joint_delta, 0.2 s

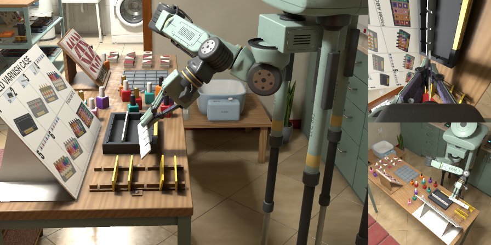R joints 32 114 -74 134 -105 99 19, 637 201 94, 71 -6 -70, -70 8 -71, 3. Torso joints 572. Base. Camera 790 1277 562, -21 -89 -40, -97 22 1

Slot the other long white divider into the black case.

R571463555473588491417497 B500500500
